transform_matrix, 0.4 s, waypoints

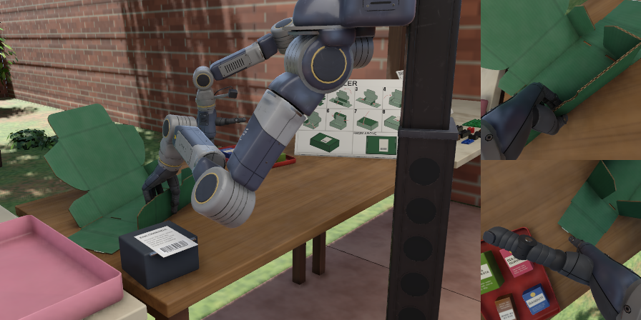R 528 -366 868, -5 -70 -71, 6 71 -70, 96, tips 123 4 33, 26 143 98, 4 153 102, -17 142 101, -38 122 87. L 487 70 797, -22 -2 -98, -96 16 21, 0, tips 15 -38 123, 20 -52 124, 4 -52 123, -13 -51 122, -28 -52 109. Base. Camera -80 1062 1255, 34 -90 -28, -94 -34 -3
right matrix: -0.997 0.058 -0.054 0.528 0.079 0.709 -0.701 -0.366 -0.003 -0.703 -0.712 0.868; gripper: 0.096; thumb: 0.123 0.004 0.033; index: 0.026 0.143 0.098; middle: 0.004 0.153 0.102; ring: -0.017 0.142 0.101; little: -0.038 0.122 0.087
left matrix: -0.150 -0.964 -0.219 0.487 -0.987 0.160 -0.025 0.070 0.059 0.213 -0.975 0.797; gripper: 0.000; thumb: 0.015 -0.038 0.123; index: 0.020 -0.052 0.124; middle: 0.004 -0.052 0.123; ring: -0.013 -0.051 0.122; little: -0.028 -0.052 0.109
base: 0.000 0.000 0.000

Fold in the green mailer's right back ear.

right matrix: -0.978 0.187 -0.097 0.523 0.210 0.859 -0.466 -0.350 -0.004 -0.476 -0.879 0.877; middle: 0.004 0.154 0.101; little: -0.038 0.123 0.086
left matrix: -0.152 -0.967 -0.206 0.483 -0.987 0.159 -0.019 0.071 0.051 0.200 -0.978 0.798; gripper: 0.009; thumb: 0.016 -0.033 0.123; index: 0.022 -0.058 0.124; middle: 0.004 -0.058 0.123; ring: -0.013 -0.057 0.122; little: -0.028 -0.059 0.109
